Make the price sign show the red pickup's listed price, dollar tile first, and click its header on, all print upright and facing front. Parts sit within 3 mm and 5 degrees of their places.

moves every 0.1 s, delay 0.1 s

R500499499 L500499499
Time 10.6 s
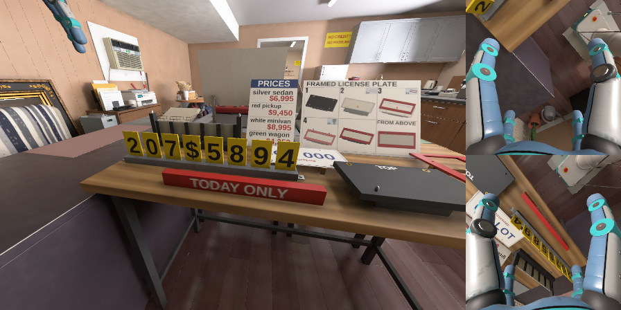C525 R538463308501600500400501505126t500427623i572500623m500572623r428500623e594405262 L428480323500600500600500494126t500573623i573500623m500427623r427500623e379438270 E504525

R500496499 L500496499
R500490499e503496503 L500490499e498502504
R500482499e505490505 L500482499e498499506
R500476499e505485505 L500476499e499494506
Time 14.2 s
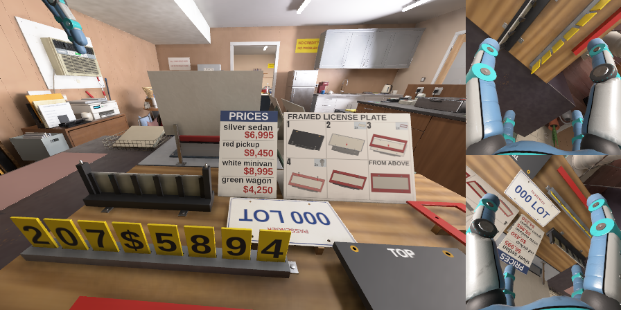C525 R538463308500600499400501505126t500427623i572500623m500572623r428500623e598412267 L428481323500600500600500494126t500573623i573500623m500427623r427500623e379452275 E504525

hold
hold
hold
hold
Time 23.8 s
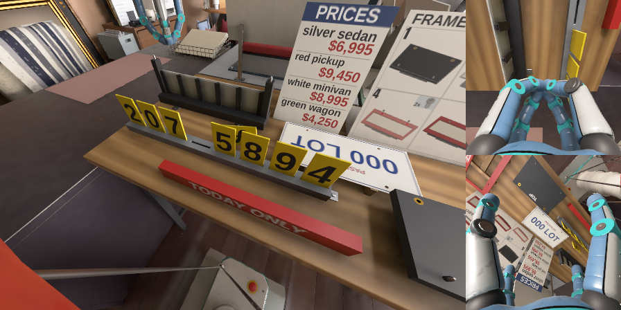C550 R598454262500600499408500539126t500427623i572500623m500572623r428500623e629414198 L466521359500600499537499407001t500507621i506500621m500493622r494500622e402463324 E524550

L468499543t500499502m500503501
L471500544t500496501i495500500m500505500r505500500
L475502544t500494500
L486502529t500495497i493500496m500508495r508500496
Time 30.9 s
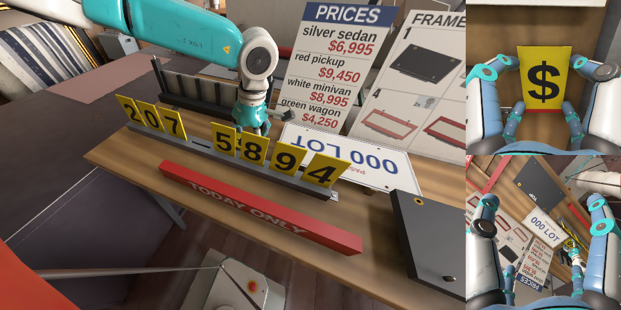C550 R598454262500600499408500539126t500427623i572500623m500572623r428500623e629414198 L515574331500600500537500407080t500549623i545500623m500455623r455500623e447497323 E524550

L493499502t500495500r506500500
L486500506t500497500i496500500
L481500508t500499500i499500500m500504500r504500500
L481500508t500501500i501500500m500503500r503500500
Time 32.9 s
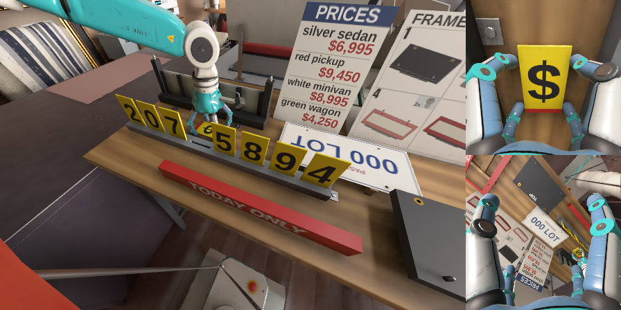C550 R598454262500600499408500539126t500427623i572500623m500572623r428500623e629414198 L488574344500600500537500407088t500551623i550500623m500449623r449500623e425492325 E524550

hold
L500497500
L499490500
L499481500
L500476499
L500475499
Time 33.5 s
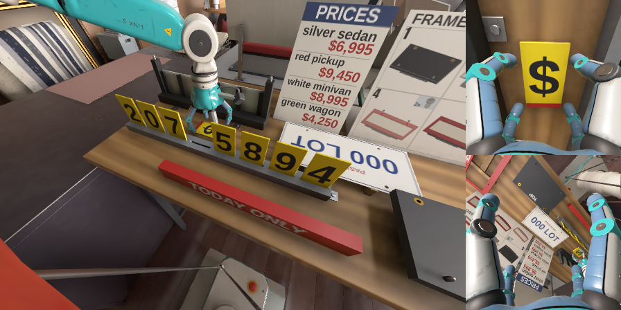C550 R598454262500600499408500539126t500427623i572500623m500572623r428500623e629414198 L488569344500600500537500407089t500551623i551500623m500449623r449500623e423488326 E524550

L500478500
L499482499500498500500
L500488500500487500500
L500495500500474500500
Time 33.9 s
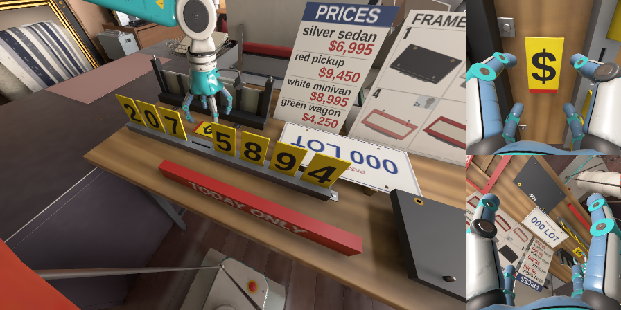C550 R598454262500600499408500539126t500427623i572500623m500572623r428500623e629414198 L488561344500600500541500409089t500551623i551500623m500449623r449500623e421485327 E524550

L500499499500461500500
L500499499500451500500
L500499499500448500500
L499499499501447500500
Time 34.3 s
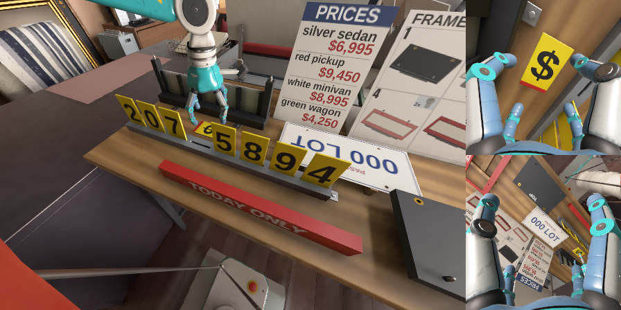C550 R598454262500600499408500539126t500427623i572500623m500572623r428500623e629414198 L488561345500600499586500450089t500551623i551500623m500449623r449500623e421488326 E524550

L500499499501447500500
L500499499500447500500
L499499500500447500500
L499499500500448500500
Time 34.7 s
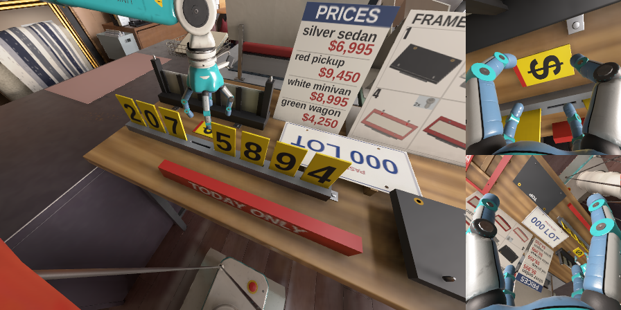C550 R598454262500600499408500539126t500427623i572500623m500572623r428500623e629414198 L488561345500600500596500527089t500551623i551500623m500449623r449500623e420491324 E524550

L500499499500451500500
L500499499500456500500
L500499499501464501500
L500498499501472501500
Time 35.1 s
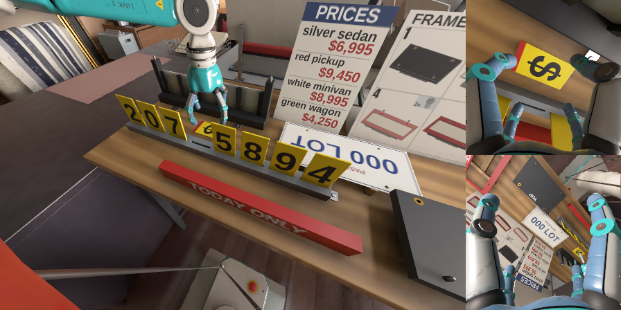C550 R598454262500600499408500539126t500427623i572500623m500572623r428500623e629414198 L488561345500600500556500583089t500551623i551500623m500449623r449500623e420494323 E524550

L499499499500485500500
hold
hold
L500498500500500500500
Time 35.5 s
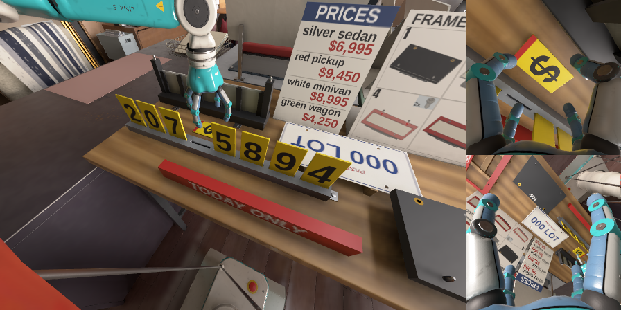C550 R598454262500600499408500539126t500427623i572500623m500572623r428500623e629414198 L488561344500600500540500592089t500551623i551500623m500449623r449500623e420495322 E524550

Li501500500
Lt500503501i507500500m500497501r493500500
Lt500511502i520500499m500490502r482500499
Lt500515502i530500495m500483501r467500493
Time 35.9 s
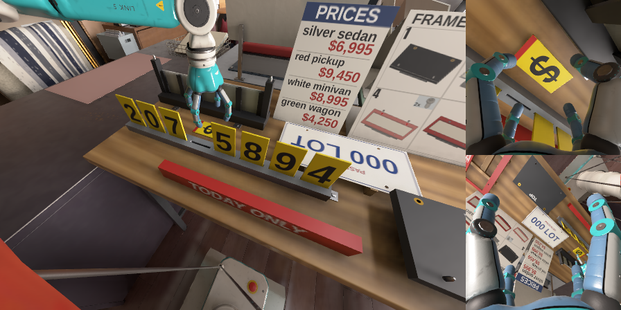C550 R598454262500600499408500539126t500427623i572500623m500572623r428500623e629414198 L488561345500600500540500592092t500552623i554500623m500447624r446500623e420495322 E524550

Lt500517499i537500487m500482499r468500490
Lt500512498i526500488r475500489
Li517500490r486500492
Li508500494r493500495
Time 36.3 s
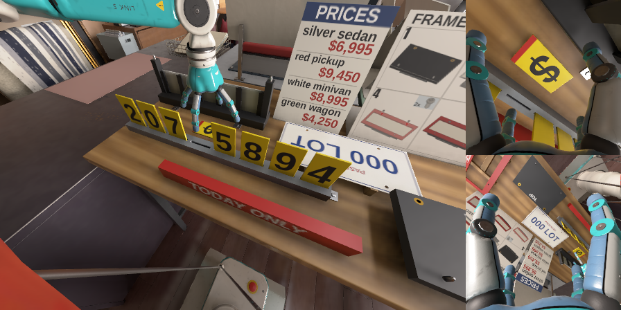C550 R598454262500600499408500539126t500427623i572500623m500572623r428500623e629414198 L488561345500600500540500592126t500571623i590500613m500429624r412500614e420495322 E524550

Lr494500495
L500499499t500496500m500504500
L500500499t500487500m500512500
L500501499
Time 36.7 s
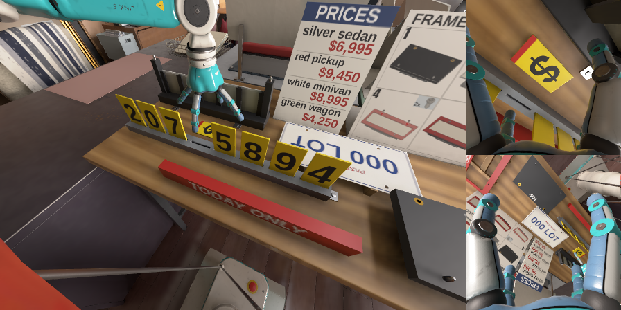C550 R598454262500600499408500539126t500427623i572500623m500572623r428500623e629414198 L488561345500600500540500592126t500570623i596500609m500430624r405500609e420495322 E524550

L499501499t500489500m500510500
L499501500t500493500m500510499
L500501500t500495500m500511500
L500501499t500495500m500511500
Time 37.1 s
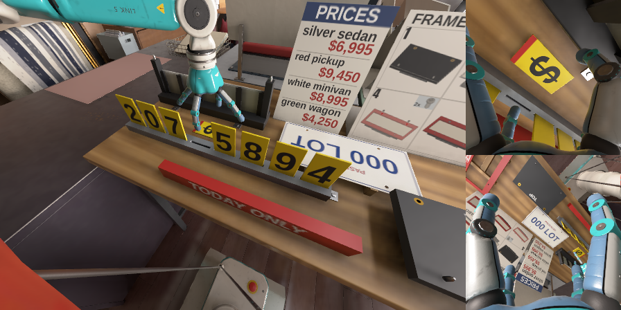C550 R598454262500600499408500539126t500427623i572500623m500572623r428500623e629414198 L488562345500600500540500592099t500557623i596500609m500444623r404500609e420496322 E524550

L500501499t500495500m500512500
L499501499t500493500m500510498
L499501499t500492500m500505500
L500501500t500492500m500503499
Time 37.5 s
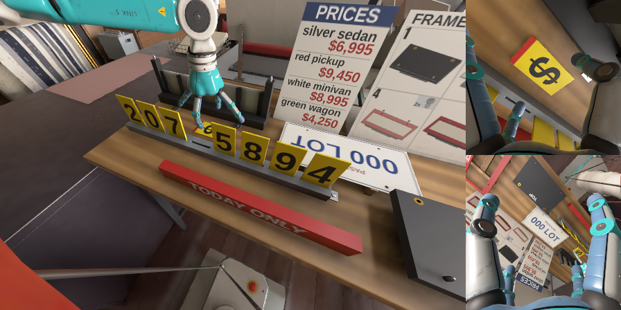C550 R598454262500600499408500539126t500427623i572500623m500572623r428500623e629414198 L488563344500600500540500592080t500550623i596500609m500457623r404500609e420496322 E524550

L500501500t500495499
L500501499t500496499i499500501m500515496r501500501
L499501499i500500499m500501499r499500500
L500501500t500498499
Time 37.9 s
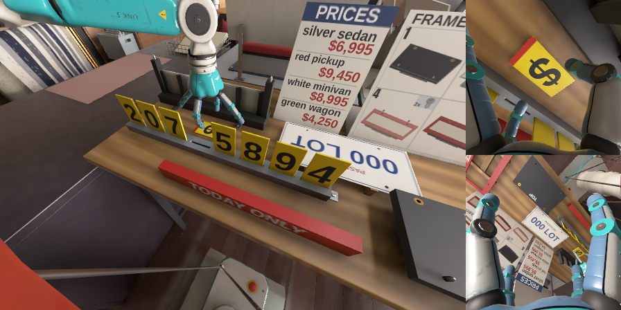C550 R598454262500600499408500539126t500427623i572500623m500572623r428500623e629414198 L488564345500600500540500592066t500543622i596500609m500464621r405500609e420497322 E524550

L500501500i501500499
L500501499
L499501499i500500501
L499501499i500500501
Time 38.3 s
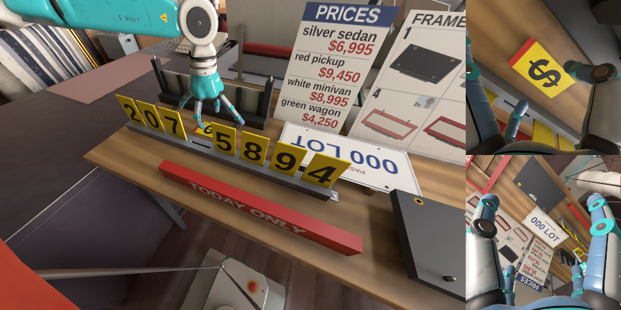C550 R598454262500600499408500539126t500427623i572500623m500572623r428500623e629414198 L488565345500600500540500592068t500541622i597500608m500460621r403500608e421497322 E524550

L499501499
L500501500
L500500500i501500499
hold
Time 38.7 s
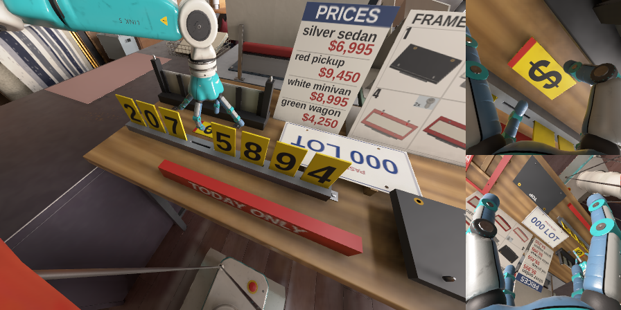C550 R598454262500600499408500539126t500427623i572500623m500572623r428500623e629414198 L488566345500600500540500592068t500541622i595500610m500459621r404500608e421497322 E524550

hold
L499509499
L498518499
L498517499
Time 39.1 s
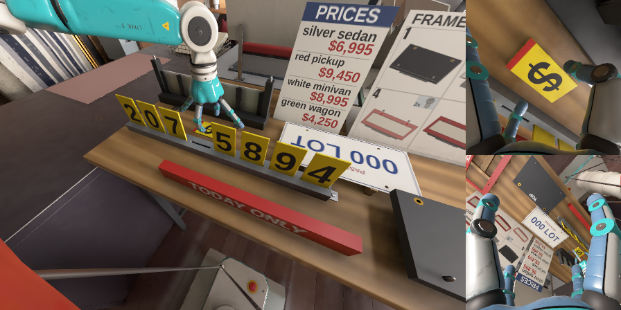C550 R598454262500600499408500539126t500427623i572500623m500572623r428500623e629414198 L487570345500600500540500592068t500541622i595500609m500459621r404500608e421499321 E524550

L500511499
L500508499
L500506499t500497498i501500499m500502498
L500504499t500496499m500505499r501500501
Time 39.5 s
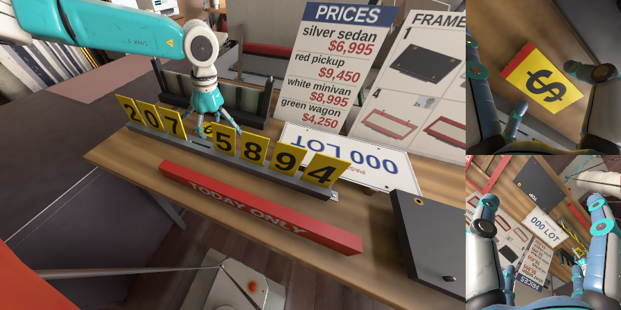C550 R598454262500600499408500539126t500427623i572500623m500572623r428500623e629414198 L488575345500600500540500592068t500541621i595500609m500460621r404500608e422501320 E524550

L500502499t500498498m500502498r501500500
Lt500498499i501500499m500505499r501500501
L499500499t500494499i498500501m500508498r503500503
Lt500500499i502500498m500499499r499500499
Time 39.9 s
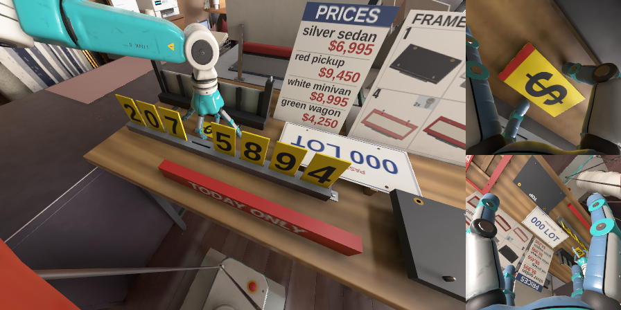C550 R598454262500600499408500539126t500427623i572500623m500572623r428500623e629414198 L488575345500600500540500592059t500537620i594500611m500465619r404500609e422502320 E524550

Lt500499498i502500498m500499498
L500501499t500500499m500499500r499500499
L500501500t500495498i500500499m500506498r504500503
Lt500494498i497500503m500508498r505500504
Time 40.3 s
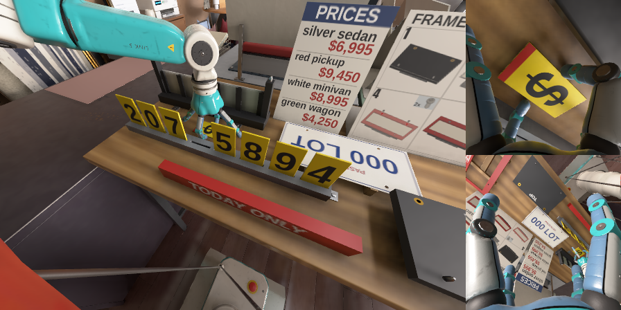C550 R598454262500600499408500539126t500427623i572500623m500572623r428500623e629414198 L488576345500600500540500592057t500536618i593500612m500465618r405500609e422502320 E524550

Li495500504r505500504
L500500499t500498499m500503499r505500504
Lt500498499r505500504
L500501499m500503499r506500504
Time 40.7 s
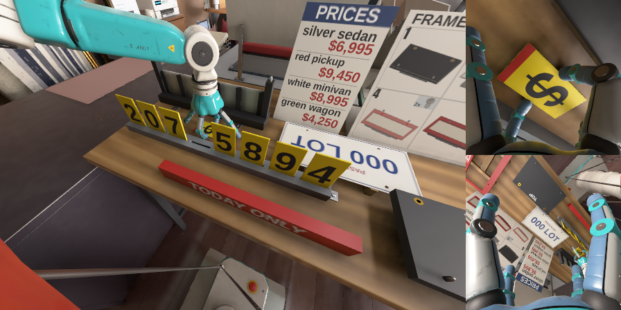C550 R598454262500600499408500539126t500427623i572500623m500572623r428500623e629414198 L488576345500600500540500592052t500534617i589500615m500468617r411500614e423502320 E524550

L500502499t500497498m500503498r506500504
hold
Lr504500502
Lm500504498
hold
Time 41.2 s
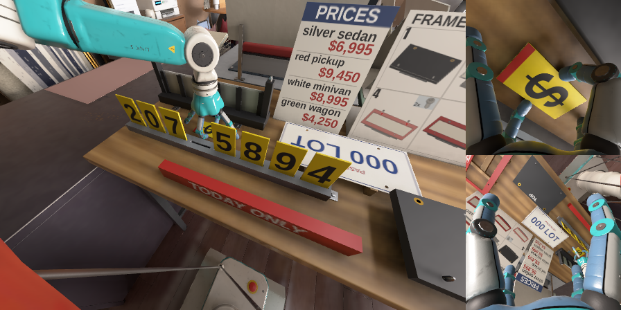C550 R598454262500600499408500539126t500427623i572500623m500572623r428500623e629414198 L488576345500600500540500592051t500533615i588500615m500468615r416500617e423502319 E524550

L499501500
L499502500t500496498
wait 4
L499502499
L499503499
hold
hold
hold
L499502500
L499499500
L499495499
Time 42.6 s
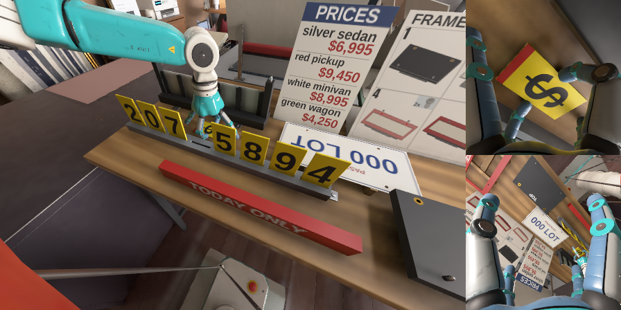C550 R598454262500600499408500539126t500427623i572500623m500572623r428500623e629414198 L488576345501600499540500592050t500532614i588500615m500468614r416500617e423502320 E524550

L499489500t500497499m500505498
L500484500t500496498m500505497r502500501
L500483500i498500501m500506497r504500502
L499483500i497500502r504500502
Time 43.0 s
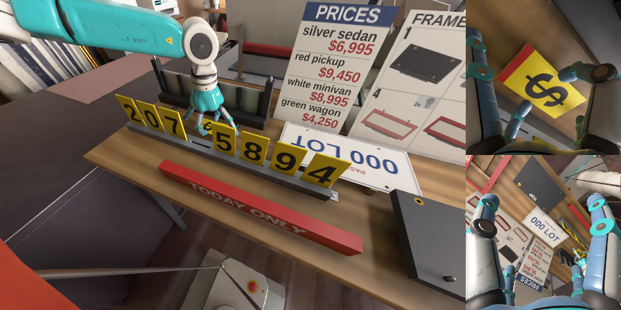C550 R598454262500600499408500539126t500427623i572500623m500572623r428500623e629414198 L488571345500600500540500592050t500532614i588500616m500469614r419500619e421500320 E524550

L500483500i497500502r504500502
L500483499i496500503r504500502
L500484499
L500485500
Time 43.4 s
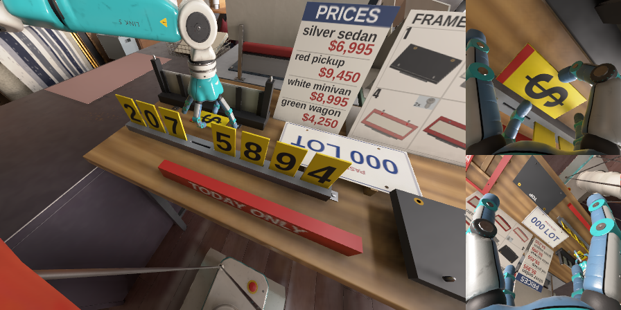C550 R598454262500600499408500539126t500427623i572500623m500572623r428500623e629414198 L488565345500600500540500592050t500532614i584500618m500469614r423500621e420497322 E524550

L500490500i501500499
hold
hold
L500485499
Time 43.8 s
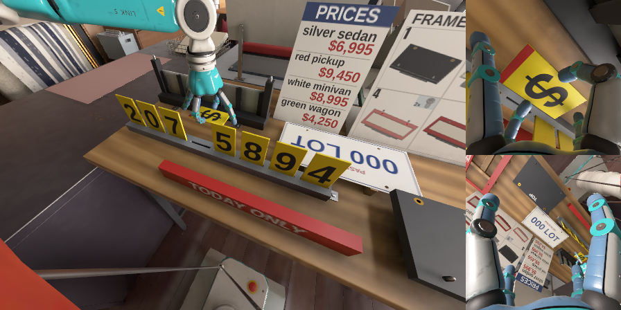C550 R598454262500600499408500539126t500427623i572500623m500572623r428500623e629414198 L488562345500600500540500592050t500532614i582500620m500469614r424500621e420496322 E524550

L500471499
L499464500
L498463498500501500500
L493470495500507500500e491489502
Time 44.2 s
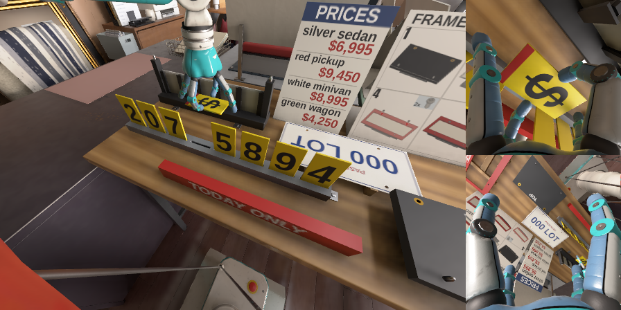C550 R598454262500600499408500539126t500427623i572500623m500572623r428500623e629414198 L487549344500600500540500592050t500532614i581500620m500469614r424500621e418489324 E524550

L488480491500514500500
L484490489499518500500
L483496489499519500500
L483499489500519500500
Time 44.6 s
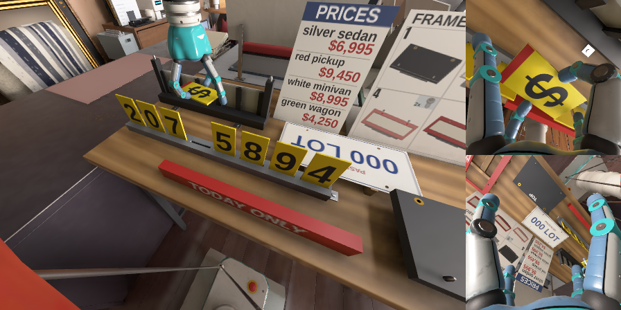C550 R598454262500600499408500539126t500427623i572500623m500572623r428500623e629414198 L481543340500600500561500579050t500532614i581500620m500469614r424500621e411486323 E524550

L484499489500519500500
L483499489500519500500
L483499489500519500500
L483499489500519500500
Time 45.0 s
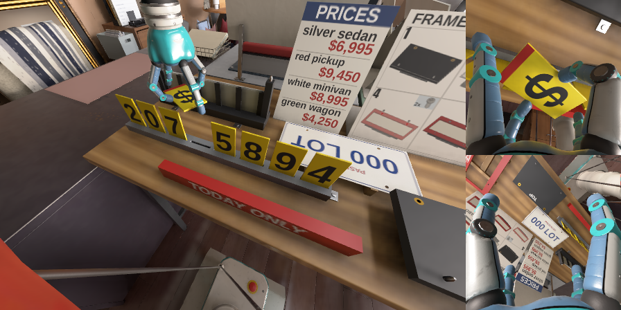C550 R598454262500600499408500539126t500427623i572500623m500572623r428500623e629414198 L474544336500600500581500558050t500532614i581500620m500469614r424500621e403484321 E524550

L483498489499518500500
L483498489499518500500
L483499489500519500500
L483499489500519500500
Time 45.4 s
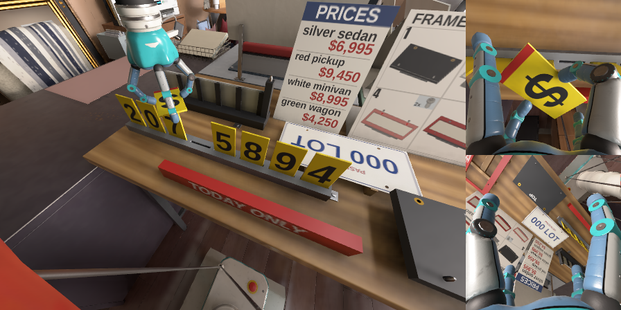C550 R598454262500600499408500539126t500427623i572500623m500572623r428500623e629414198 L467544331500600500594500533050t500532614i581500620m500469614r424500621e396480318 E524550

L483499489500519500500
L484499489500519500500
L483499489500519500500
L483499489500518500500
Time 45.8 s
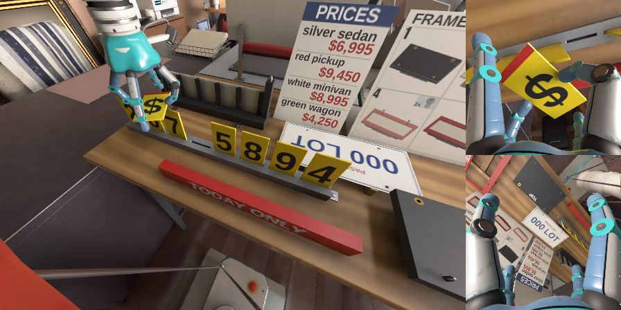C550 R598454262500600499408500539126t500427623i572500623m500572623r428500623e629414198 L459544327500600500600500504050t500532614i581500620m500469614r424500621e389476314 E524550

L483498489500518500500
L484498490500519500500
L484499490500519500500
L483499489500519500500
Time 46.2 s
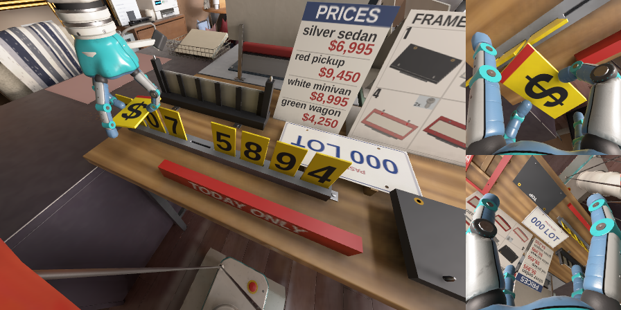C550 R598454262500600499408500539126t500427623i572500623m500572623r428500623e629414198 L452544322500600500597500476050t500532614i581500620m500469614r424500621e383472310 E524550

L483499489499519500500
L483499489499519500500
L483499489500518500500
L483499489500518500500
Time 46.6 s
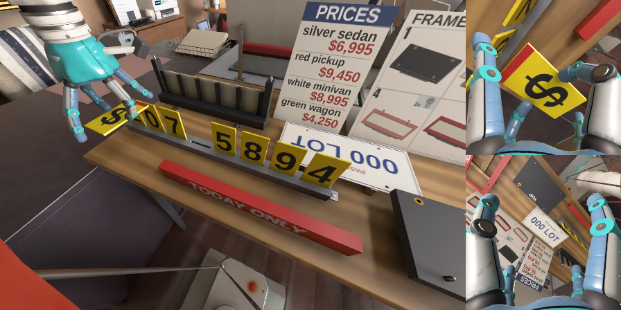C550 R598454262500600499408500539126t500427623i572500623m500572623r428500623e629414198 L445544317500600500586500449050t500532614i581500620m500469614r424500621e377466304 E524550

L483500489500519500500
L484510487500519500500
L485521487501518500500
L488532487501514499500
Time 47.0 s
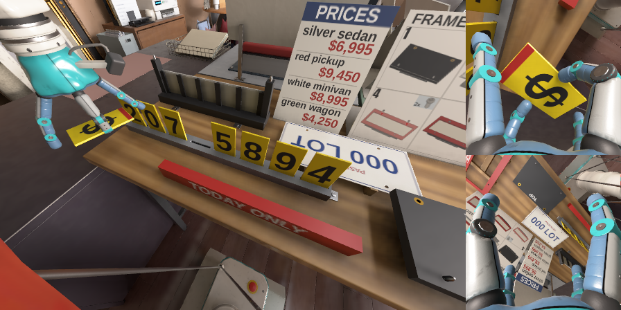C550 R598454262500600499408500539126t500427623i572500623m500572623r428500623e629414198 L438549312500600500569500427050t500532614i581500620m500469614r424500621e374464300 E524550

L491539489501510499500
L494541491501507499500
L496540494501504499500
L498534497e505523501
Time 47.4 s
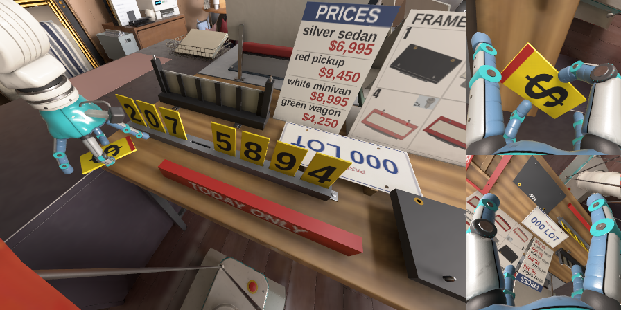C550 R598454262500600499408500539126t500427623i572500623m500572623r428500623e629414198 L435566309502600501560500420050t500532614i581500620m500469614r424500621e373474298 E524550

L500527499500500500500e506520502
L500519500e505514502
L500512500t500496498i503500498m500505498
L500505500t500499499i501500499m500502499
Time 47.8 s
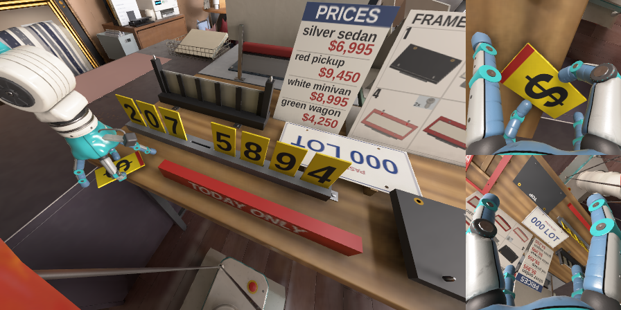C550 R598454262500600499408500539126t500427623i572500623m500572623r428500623e629414198 L435576309502600501560500420050t500532614i581500620m500469614r424500621e375481299 E524550

Lt500501501i501500500m500499501
Lt500502502m500498503
Lt500503503m500497504
Lm500497504
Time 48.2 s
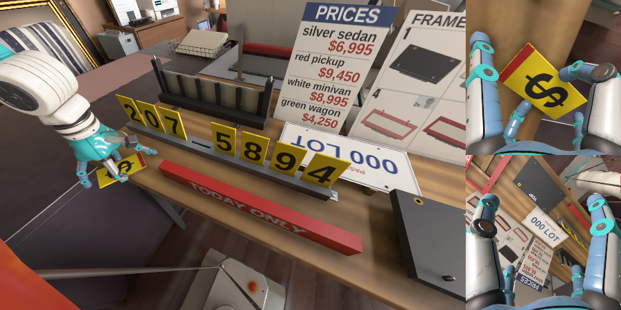C550 R598454262500600499408500539126t500427623i572500623m500572623r428500623e629414198 L435576309502600502560500420054t500534616i582500619m500467616r424500621e375481299 E524550

Lt500503503i502500499m500498503r496500498
Lt500502502m500497503
Lt500502501i502500499
Lm500496502
Li501500499m500492505r498500499
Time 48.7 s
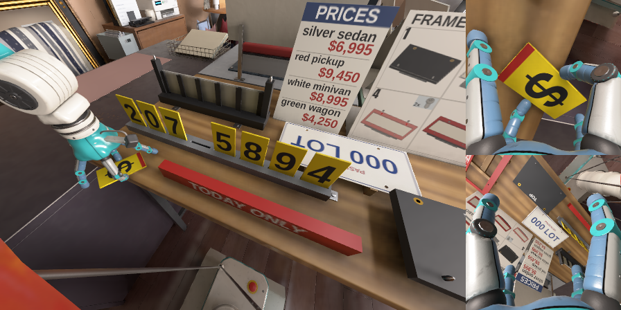C550 R598454262500600499408500539126t500427623i572500623m500572623r428500623e629414198 L435576309502600502560500420055t500535617i584500618m500467617r421500620e375481299 E524550

L499499500t500503501i506500496m500490505r492500495
L499497500i505500496m500488506r488500493
L499496500t500505505i510500492m500484507r488500492
L499494500t500505505i508500494m500484505r490500493
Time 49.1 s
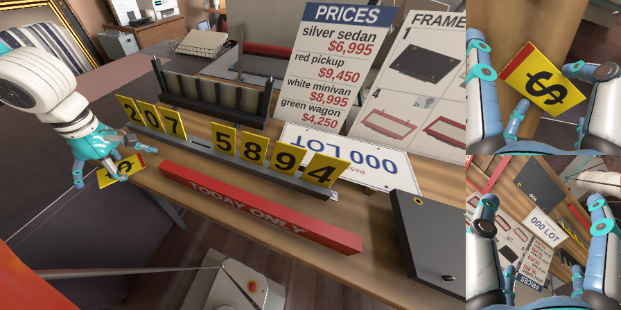C550 R598454262500600499408500539126t500427623i572500623m500572623r428500623e629414198 L436575308502600502560500420064t500538618i587500616m500461622r410500614e375480299 E524550

L497488499m500486503
L495481497499500501500m500493501r496500497
L495477496i503500497m500505498
L495479496499500501500i503500497m500509497r499500499
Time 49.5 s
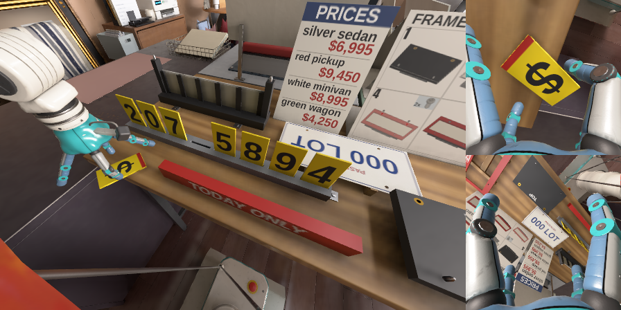C550 R598454262500600499408500539126t500427623i572500623m500572623r428500623e629414198 L434568307501600501560500420080t500542622i593500611m500449625r404500609e373474298 E524550

L496487497499500501500i503500497
Li502500498
Lr499500499
Lr498500498
Li506500495
